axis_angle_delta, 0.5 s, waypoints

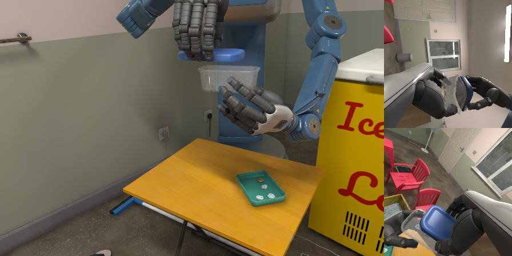R 843 -164 1006, 0 -2 -100, 97 -26 1, 87, tips 21 9 177, 29 117 178, 5 117 178, -18 116 173, -39 114 155. L 828 -102 916, -22 -75 62, -96 28 0, 67, tips 20 -31 179, 34 -121 182, 3 -119 184, -18 -75 171, -48 -101 160. Camera 1567 -162 1105, -92 -8 -39, -6 100 -6

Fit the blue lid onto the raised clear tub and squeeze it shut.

right position: 0.5 0.9 0.0; rotation: 0.43 -0.90 -0.07 0.6; gripper: 7.2; thumb: 0.0 3.3 -0.3; index: 0.0 -1.7 -0.2; middle: 0.0 -1.1 -0.2; ring: 0.0 -0.3 -0.1; little: 0.0 0.0 0.0
left position: 0.0 0.0 0.0; gripper: 5.2; thumb: 0.1 -2.1 -0.4; index: -0.2 1.2 0.0; middle: 0.0 1.3 -0.1; ring: 0.0 0.1 0.0; little: -0.1 -0.1 0.0
